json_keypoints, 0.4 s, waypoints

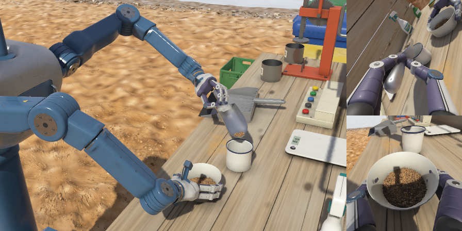R 677 114 36, 12 90 -42, 99 -13 0, 108, tips 0 -66 146, 12 61 147, -12 58 147. L 628 393 167, 77 -60 -21, -50 -36 -79, 0, tips 0 9 143, 12 -3 145, -12 -12 146. Camera 1032 -728 768, -41 78 -48, 89 45 -3
{"right": {"points": [663.2, 6.0, 86.5, 614.0, 122.1, 35.8, 740.6, 105.7, 36.0], "thumb": [0.0, -65.6, 145.6], "index": [11.5, 60.8, 147.0], "middle": [-11.5, 57.5, 147.2]}, "left": {"points": [535.5, 465.3, 192.5, 623.2, 389.9, 158.9, 633.1, 397.0, 174.7], "thumb": [0.0, 9.2, 143.4], "index": [11.5, -3.5, 144.9], "middle": [-11.5, -11.9, 146.5]}}

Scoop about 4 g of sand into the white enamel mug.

{"right": {"points": [663.5, 6.0, 86.5, 621.5, 121.1, 36.1, 733.3, 106.8, 36.1], "thumb": [0.0, -56.4, 147.3], "index": [11.5, 51.2, 148.7], "middle": [-11.5, 52.5, 147.2]}, "left": {"points": [536.3, 463.9, 196.6, 623.4, 389.0, 160.6, 633.9, 396.4, 176.0], "thumb": [0.0, 1.2, 140.4], "index": [11.5, -6.1, 146.1], "middle": [-11.5, 7.0, 136.7]}}
